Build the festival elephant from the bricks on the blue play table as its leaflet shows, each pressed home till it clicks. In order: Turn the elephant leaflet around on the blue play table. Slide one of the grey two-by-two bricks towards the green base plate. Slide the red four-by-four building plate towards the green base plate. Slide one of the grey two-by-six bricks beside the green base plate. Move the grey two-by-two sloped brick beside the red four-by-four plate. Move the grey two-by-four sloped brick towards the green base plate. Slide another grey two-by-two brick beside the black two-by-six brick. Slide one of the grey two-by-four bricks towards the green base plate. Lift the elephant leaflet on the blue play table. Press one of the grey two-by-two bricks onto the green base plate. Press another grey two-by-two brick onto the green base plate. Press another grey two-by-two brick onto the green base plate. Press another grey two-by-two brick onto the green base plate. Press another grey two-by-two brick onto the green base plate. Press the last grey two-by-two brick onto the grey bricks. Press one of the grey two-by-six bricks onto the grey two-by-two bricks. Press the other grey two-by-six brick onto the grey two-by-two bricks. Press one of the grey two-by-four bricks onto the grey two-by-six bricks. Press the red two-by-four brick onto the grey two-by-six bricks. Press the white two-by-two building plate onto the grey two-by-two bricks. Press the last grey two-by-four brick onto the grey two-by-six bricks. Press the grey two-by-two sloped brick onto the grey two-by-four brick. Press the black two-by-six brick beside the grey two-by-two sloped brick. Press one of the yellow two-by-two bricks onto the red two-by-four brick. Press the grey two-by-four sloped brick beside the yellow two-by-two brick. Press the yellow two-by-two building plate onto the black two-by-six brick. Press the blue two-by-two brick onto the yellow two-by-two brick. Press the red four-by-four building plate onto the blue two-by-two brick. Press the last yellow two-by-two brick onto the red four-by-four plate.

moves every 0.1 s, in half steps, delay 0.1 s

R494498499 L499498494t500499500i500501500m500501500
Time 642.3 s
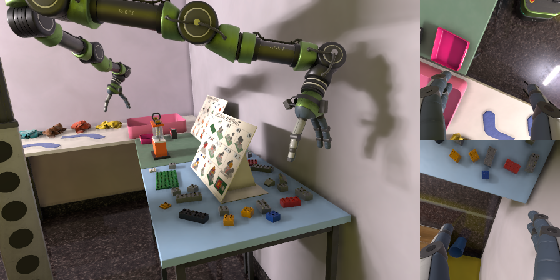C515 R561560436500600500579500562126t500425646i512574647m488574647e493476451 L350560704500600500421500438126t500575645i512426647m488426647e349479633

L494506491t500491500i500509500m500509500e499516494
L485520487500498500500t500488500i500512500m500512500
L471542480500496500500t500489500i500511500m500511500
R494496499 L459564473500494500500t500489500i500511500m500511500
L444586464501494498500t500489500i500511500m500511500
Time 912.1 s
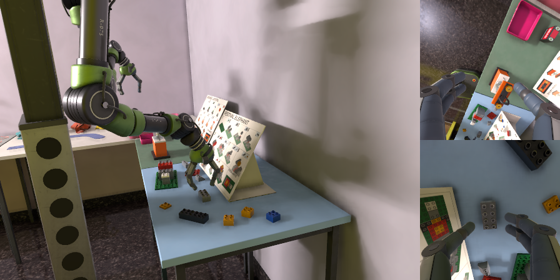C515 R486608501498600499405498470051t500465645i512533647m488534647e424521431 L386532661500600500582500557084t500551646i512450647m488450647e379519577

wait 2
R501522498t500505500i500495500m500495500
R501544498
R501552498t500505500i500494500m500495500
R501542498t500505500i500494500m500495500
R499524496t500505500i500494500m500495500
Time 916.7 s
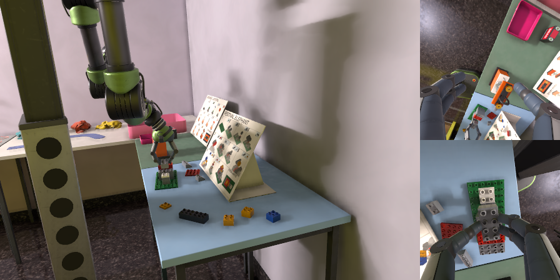C515 R444599546495600499401495485025t500478644i512521647m488521646e437524459 L386532661500600500582500557084t500551646i512450647m488450647e379519576

R500516500
R500520502
R499522502
R499518502
R499514502
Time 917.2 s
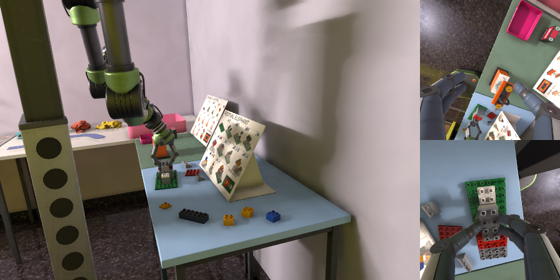C515 R444603546495600499401495487025t500478644i512521647m488521646e437523461 L386532661500600500582500557084t500551646i512450647m488450647e379519576

R498510500
R500508498
R499508496
hold
Rt500523491m500480492
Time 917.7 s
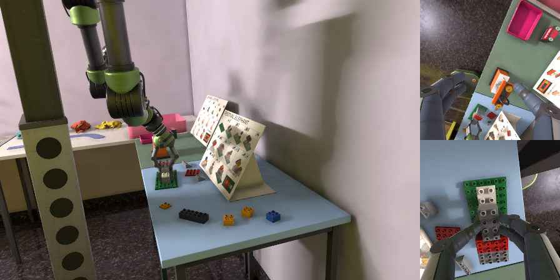C515 R444605547495600499401495487025t500478644i512521647m488521646e437523462 L386532661500600500582500557084t500551646i512450647m488450647e379519576

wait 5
R499508496498500500500
R499516496
R501524494
R501528494499502502500
R500526492
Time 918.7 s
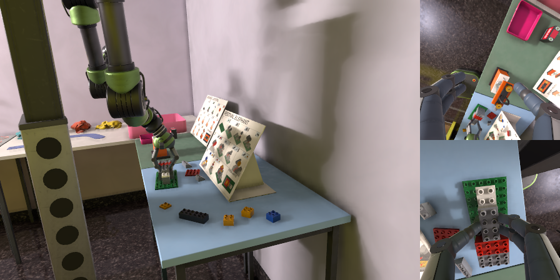C515 R444606547495600498401494487025t500478644i512520646m488521646e437523463 L386532661500600500582500557084t500551646i512450647m488450647e379519576

Rt500523490m500481493
hold
hold
hold
R499508494498498500500t500517494i500483494m500485495
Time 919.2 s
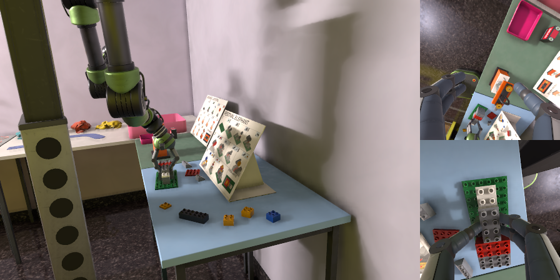C515 R445607547494600499401494488025t500479643i512521647m488522646e437523464 L386532661500600500582500557084t500551646i512450647m488450647e379519576

R497496497500498498500t500506499i500494499m500495499
R497494497t500499500i500501500m500501500
Rt500498500i500502500m500502500
Rt500497500i500503500m500503500
Rt500497500i500503500m500503500
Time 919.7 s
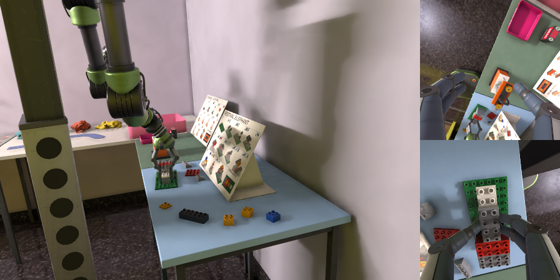C515 R444606547495600498401495487029t500477643i512523647m488524646e437523463 L386532662500600500582500557084t500551646i512450647m488450647e379519577

Rm500503500
Rt500498500i500504500m500503500
Rt500498501
Rt500497501m500502500
Rt500497501
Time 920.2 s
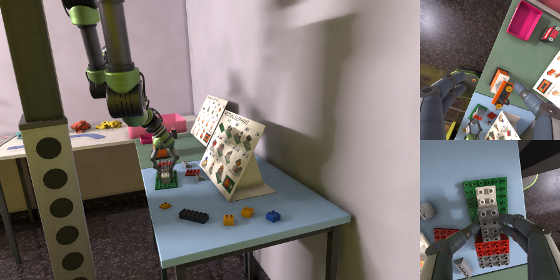C515 R444606547495600498401495487038t500473644i512528647m488528646e437523463 L386532661500600500582500557084t500551646i512450647m488450647e379519577

R500498498t500494501i500504499m500504500
R499488496t500494501i500505499m500505500
R499478496t500495501i500505500
R499462496m500503500
R501448498500504500500
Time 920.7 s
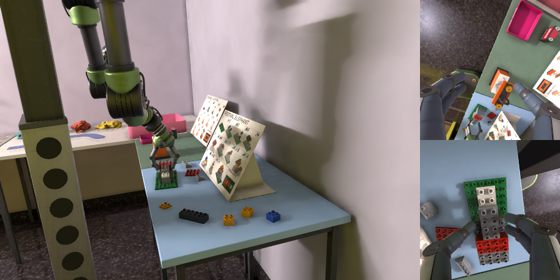C515 R444603546495600498401495487050t500466646i512533647m488533646e437523462 L386532661500600500582500557084t500551646i512450647m488450647e379519576

R508438498500522500500
R522434499500544498500
R555438497497568497500
R587448496497584495500
R618474493497594495500
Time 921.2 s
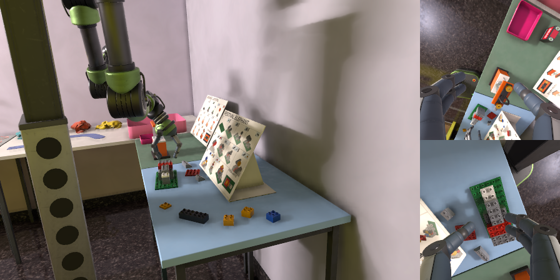C515 R450591546496600499401496515051t500465646i512534647m488534646e438523463 L386532661500600500582500557084t500551646i512450647m488450647e379519576

R632504492497594495500
R629544488497592497500
R613572490499586496500
R580586491499574496500
R548584495501558494500
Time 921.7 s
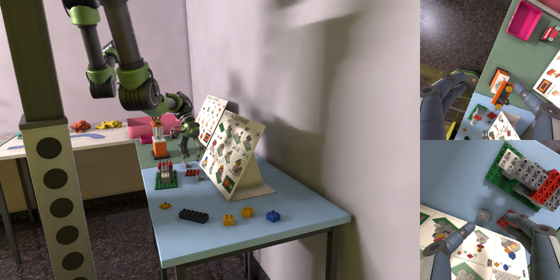C515 R477599545498600500437499577051t500465646i512534647m488534646e446520478 L386532661500600500582500557084t500551646i512450647m488450647e379519576

R521568495501540496500
R507548496501526498500
R501526498
R500510498500506500500
R500502498
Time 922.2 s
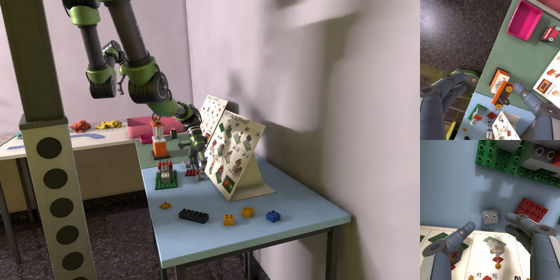C515 R480610545499600500453500588051t500465646i512534647m488534646e449517486 L386532661500600500582500557084t500551646i512450647m488450647e379519576

hold
hold
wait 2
R500522498t500505500i500495500m500495500
R501544498500498498500
R502552500t500505500i500495500
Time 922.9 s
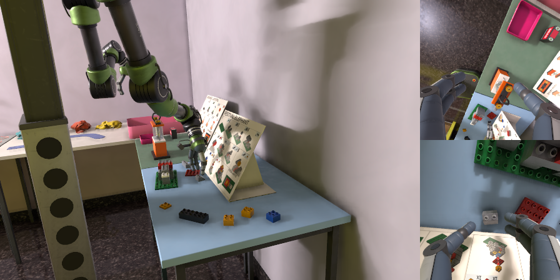C515 R480611545499600500454500589047t500468646i512532647m488532646e449516487 L386532661500600500582500557084t500551646i512450647m488450647e379519576

R502542500t500506500i500494500m500495500
R500524498502500500500t500506500i500494500m500495500
Rt500506500i500494500m500495500
Rt500506500i500494500m500495500
Rt500506500i500494500m500495500
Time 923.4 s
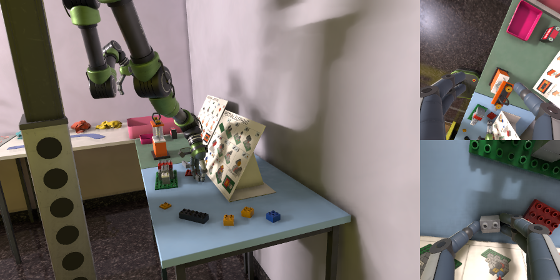C515 R481619545500600500453500588030t500477646i512523647m488524646e451513493 L386532662500600500582500557084t500551646i512450647m488450647e379519576

Rt500501500i500499500m500495500
Rt500506498i500495498m500496499
Rt500516494i500488496m500490497
Rt500525489i500481493m500483494
Rt500526488i500480492m500481493
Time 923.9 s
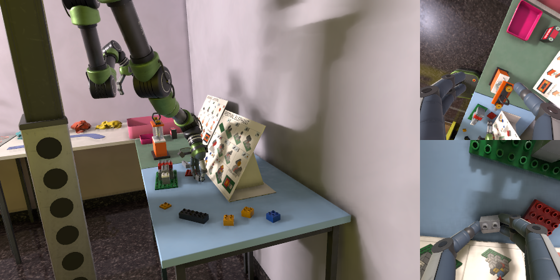C515 R481619545500600500453500588026t500479645i512522647m488523647e451513493 L386532661500600500582500557084t500551646i512450647m488450647e379519576

Ri500478492m500480493
hold
hold
R500488498
R500478498
R500460498
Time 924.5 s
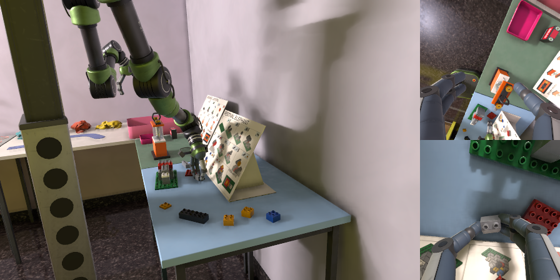C515 R481617545500600500453500588025t500480645i512522647m488523647e451514492 L386532661500600500582500557084t500551646i512450647m488450647e379519576

R499450496
R495450497510510498500
R490460494519522495500
R484464492532540495500
R475458491540554495500
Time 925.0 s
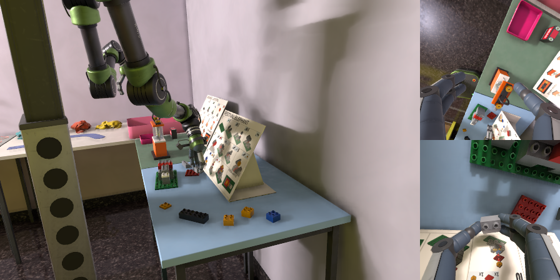C515 R480608545503600509463493593025t500480645i512522647m488523647e447519479 L386532661500600500582500557084t500551646i512450647m488450647e379519576

R463452490543568500500
R451450491543578506500
R439452492539584516500
R430456492534588521500
R424464493523590529500
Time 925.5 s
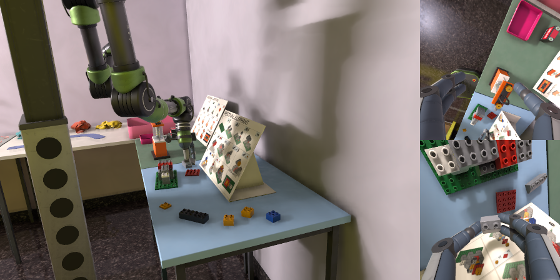C515 R469598544511593534519464591025t500480645i512522647m488523647e441524460 L386532661500600500582500557084t500551646i512450647m488450647e379519577

R422472494514590534500t500523490m500479492
R423480495502588536500
R425488497492588537500
R432494498482588535500
R438500498475586533500
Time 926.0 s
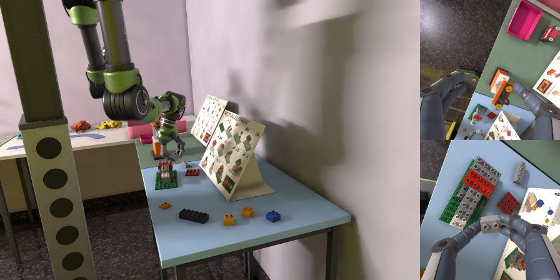C515 R453594544510595528578475557025t500480645i512522647m488522647e439524455 L386532661500600500582500557084t500551646i512450647m488450647e379519577

R451504499470576528500
R465506500468564522500
R477506499471546515500
R485504499476534510500
R491502498
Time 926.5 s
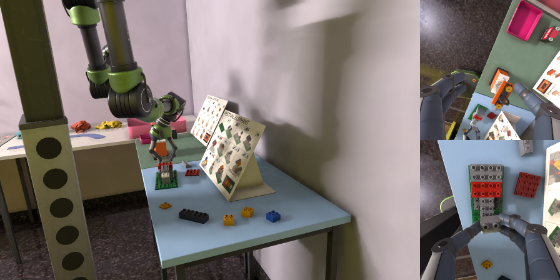C515 R445595543503600505598496521025t500480645i512522647m488522647e441523461 L386532661500600500582500557084t500551646i512450647m488450647e379519577

hold
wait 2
R500500498500500500500
hold
hold
R500498498
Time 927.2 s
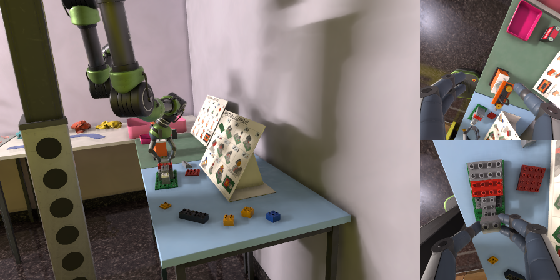C515 R445595543502600500599498516025t500480645i512522647m488522647e441523463 L386532661500600500582500557084t500551646i512450647m488450647e379519576

hold
hold
R499512494496504499500
R497526495491508498500
R497534495491508496500
R498532499
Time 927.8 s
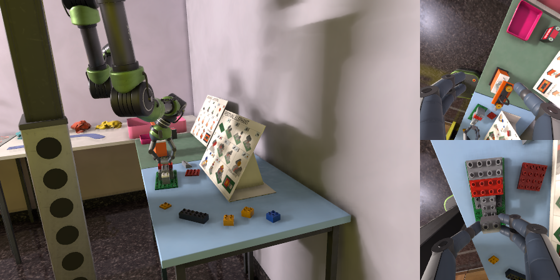C515 R444597543502600498599498514025t500480645i512522647m488522647e441523464 L386532661500600500582500557084t500551646i512450647m488450647e379519576

R499524496
R500516498
hold
hold
hold
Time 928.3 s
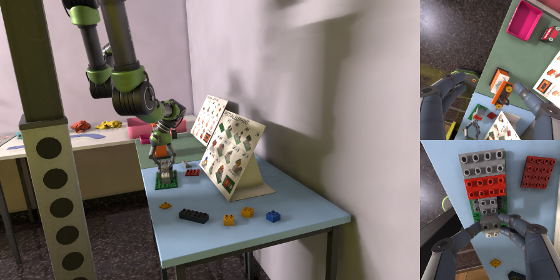C515 R444602543504600495599497512025t500480645i512522647m488522647e442523466 L386532661500600500582500557084t500551646i512450647m488450647e379519576

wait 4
R499506496
R499514494
R499520494502500500500
R498520492501500498500t500522491m500478491
R499518494
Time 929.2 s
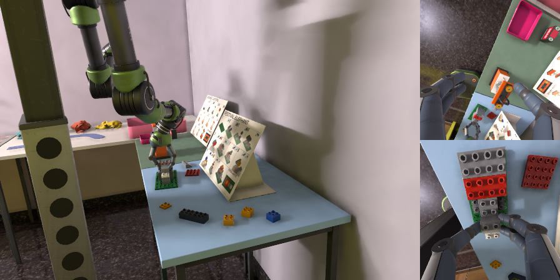C515 R444603543504600495599497512025t500480645i512522647m488522646e442523466 L386532661500600500582500557084t500551646i512450647m488450647e379519576

Rt500524489i500479492m500481493
hold
hold
hold
R501504496t500518493i500483495m500485496
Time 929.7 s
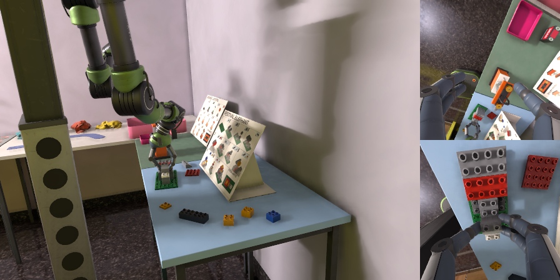C515 R444604543505600496599496512025t500481644i512523646m488523646e442523466 L386532661500600500582500557084t500551646i512450647m488450647e379519576

R501496496499500502500t500506498i500494499m500495499
R501494496t500499500i500501500m500501500
Rt500498500i500502500m500502500
R500496498t500497500i500503500m500503500
Rt500497500i500504500m500504500
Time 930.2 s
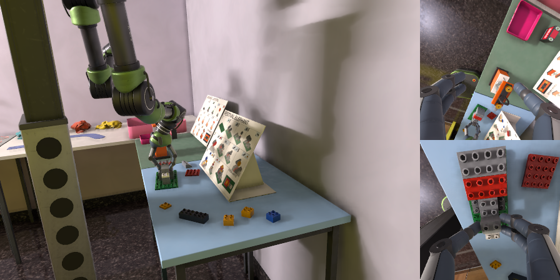C515 R444603543504600495599497512030t500478644i512525647m488525646e442523466 L386532662500600500582500557084t500551646i512450647m488450647e379519577

Rt500494501
Rm500502500
Rt500495501
Ri500501500
hold
R500498498t500496500i500504500m500504500
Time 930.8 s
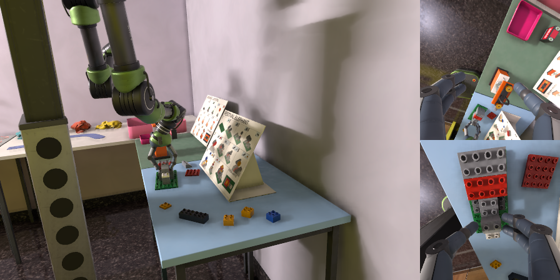C515 R444603543504600495599497512041t500471645i512529647m488529646e442523466 L386532661500600500582500557084t500551646i512450647m488450647e379519576

R500490498t500487500i500512500m500512500
R500478498t500480500i500520500m500520500
R500462498t500475500i500525500m500525500
R499450494502498500500t500475500i500525499m500524500
R503456487512484497500t500482500i500519499m500519500
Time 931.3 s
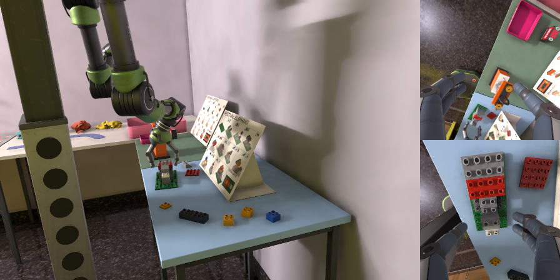C515 R444599543504600496599497512087t500447646i512551647m488551647e442523465 L386532661500600500582500557084t500551646i512450647m488450647e379519576

R507470476525466494500
R513484460537446489500
R519488442541432482500
R525492424537420475500
R532496410530414470500
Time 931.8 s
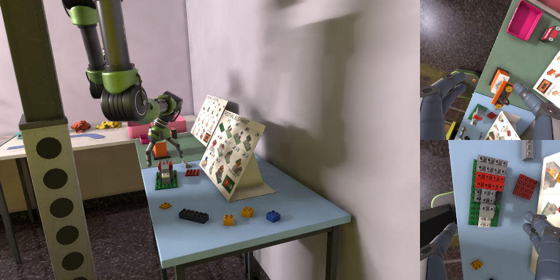C515 R447593537509598519590484541115t500433646i512566647m488566647e439524452 L386532661500600500582500557084t500551646i512450647m488450647e379519576

R538502401519412467500
R544506391507412468500
R547512384496414466500
R550516379490416465500
R551522377485416464500
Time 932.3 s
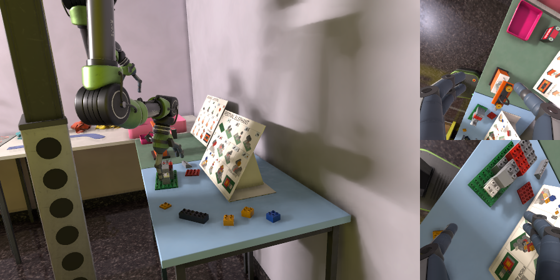C515 R456594515512593536541463583115t500433646i512566647m488566647e432522430 L386532661500600500582500557084t500551646i512450647m488450647e379519577

R553524375482416465500
R551526377478416468500
R552528379473416471500
R549530384468416477500
R548532390463416482500
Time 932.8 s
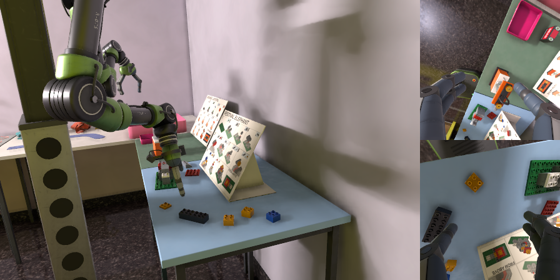C515 R468600486511595528469476592115t500433646i512566647m488566647e420515414 L386532661500600500582500557084t500551646i512450647m488450647e379519577

R546532399460414489500
R543530410460416495500
R534528426466424502500
R528522444471436507500
R520518461479450509500
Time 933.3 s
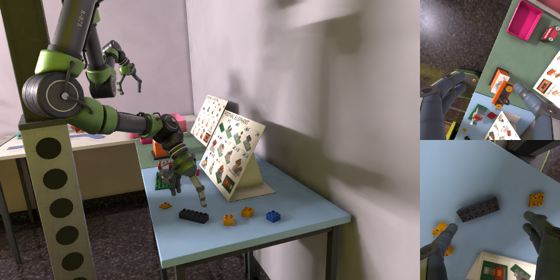C515 R476606469504600508424497565115t500433646i512566647m488566647e410513417 L386532661500600500582500557084t500551646i512450647m488450647e379519577

R514512474487464507500
R507508486493480504500
hold
hold
hold
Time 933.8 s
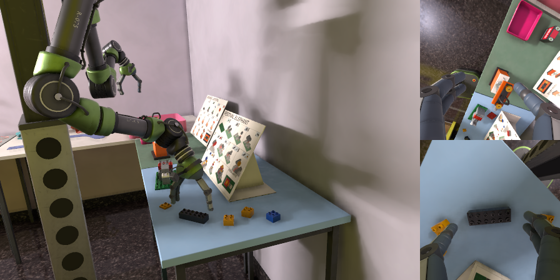C515 R478608464499600500413499548115t500433646i512566647m488566647e405513422 L386532661500600500582500557084t500551646i512450647m488450647e379519577

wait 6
R500500500
hold
hold
hold
R501524498502498500500t500504500i500496500m500497500
R504546499i500495500m500496500
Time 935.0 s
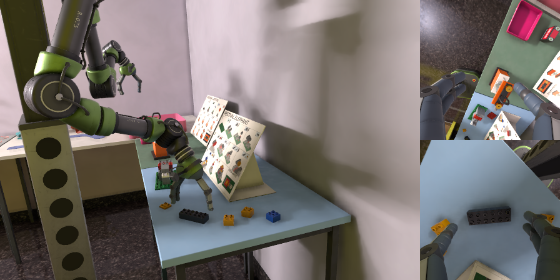C515 R478608465499600500413499549115t500433646i512566647m488566647e406513422 L386532661500600500582500557084t500551646i512450647m488450647e379519577

R504556499t500504500i500495500
R502546500t500504500i500495500m500496500
R500526498500498500500t500504500i500495500m500496500
Rt500504500i500495500
R500502498t500504500i500495500m500496500
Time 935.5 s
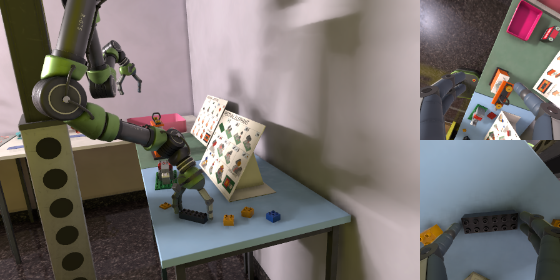C515 R479617465499600501412499548102t500440646i512558647m488560647e408515425 L386532661500600500582500557084t500551646i512450647m488450647e379519577

Rt500504500i500495500m500496500
Rt500504500i500495500m500496500
Rt500499500i500499500m500496500
Rt500499500m500496500
Rm500496500
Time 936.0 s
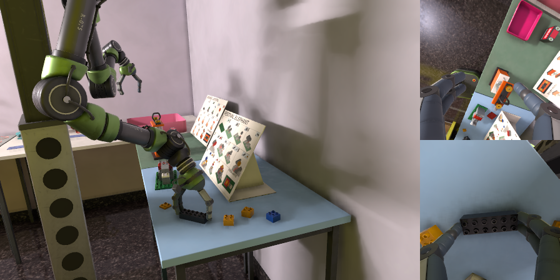C515 R479617465499600501412499547094t500443646i512554646m488555647e409515425 L386532661500600500582500557084t500551646i512450647m488450647e379519577

Rm500496500
Rt500506500i500495500
Rt500518501i500486501m500489501
Rt500528499i500479500m500481500
Rt500529498i500477499m500478499
R500498498t500529498i500476499m500476499
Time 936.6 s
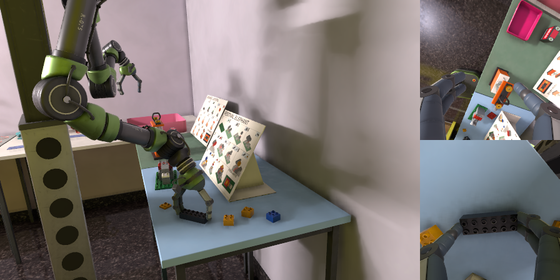C515 R479617465499600501412499547090t500445646i512552647m488552647e409515425 L386532661500600500582500557084t500551646i512450647m488450647e379519577

R500490498i500475499
R500480498
R500462498
R498448500
R493440516500494500500
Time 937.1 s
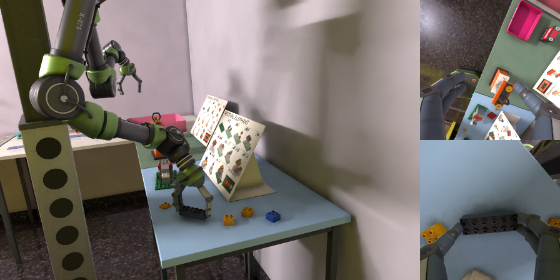C515 R479613465499600501412499547089t500446645i512552647m488552647e407515424 L386532661500600500582500557084t500551646i512450647m488450647e379519577

R485438534500486500500
R475440561500478502500
R466442582500476502500
R458448602500474502500
R453452614500474502500
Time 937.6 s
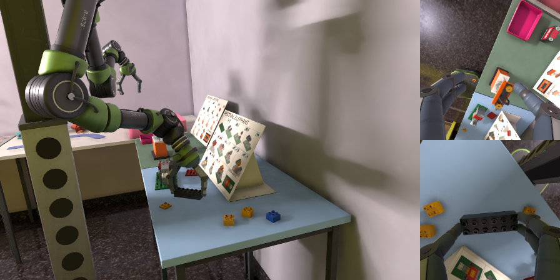C515 R474600476499600500407499536089t500446645i512552647m488552647e413513415 L386532661500600500582500557084t500551646i512450647m488450647e379519577

R447460625500474502500
R443464634500476502500
R439472642500476502500
R439478644500476502500
R439484644500476502500
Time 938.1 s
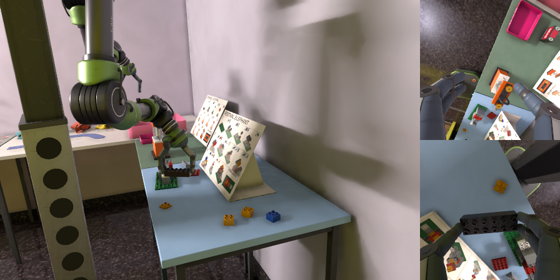C515 R463592504499600500402499518089t500446645i512552647m488552647e433519421 L386532661500600500582500557084t500551646i512450647m488450647e379519577

R439490644502474501500
R439496644502474501500
R441502641500472502500
R446508628501474504500
R453512607501474504500
